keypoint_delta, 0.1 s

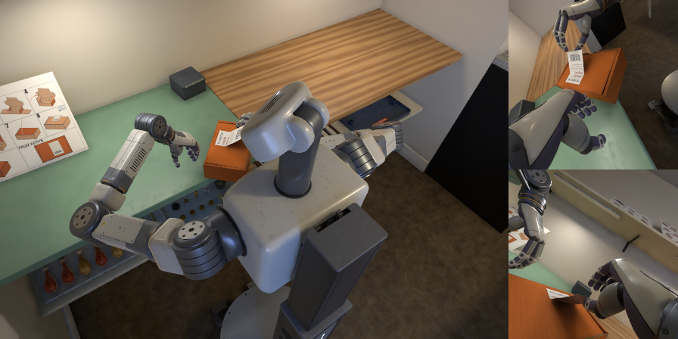R -19 885 917, -62 57 54, -43 -82 37, 22, tips 15 27 124, 21 65 125, 4 64 125, -13 65 121, -27 66 109. L -213 939 812, -8 99 -7, -77 -11 -63, 47, tips 15 -16 124, 21 -78 125, 4 -78 125, -12 -78 122, -27 -81 109. Base. Camera 1873, 2 77 64, 100 -3 0

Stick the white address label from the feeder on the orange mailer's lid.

R500499501503507495497500499t501500500i501500500m500500500r500500500l499499500 L500495500497500498504501504t500500500i499499499m500500500r500500500l500500500 B500500500
